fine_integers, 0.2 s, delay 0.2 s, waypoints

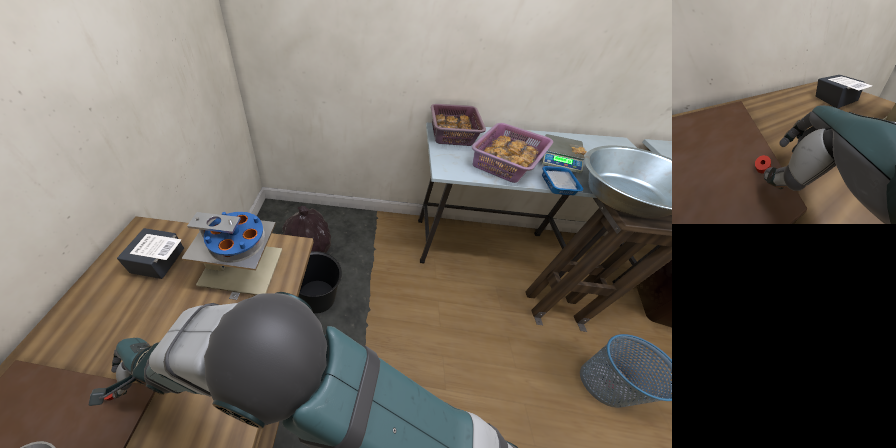R 127 675 59, -42 49 -76, 76 65 0, 25, tips 15 19 124, 16 74 126, 6 44 74. Base. Camera 19 188 729, 68 12 -72, 18 -98 0
12712,67461,5852,-10357,-22489,-3782,2473,1504,1935,12411,1565,7422,12563,582,4394,7418,0,0,0

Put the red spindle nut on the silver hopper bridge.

11462,68760,3352,-10357,-22494,-3782,2523,1493,1840,12439,1543,7378,12563,577,4353,7335,-70,0,-1
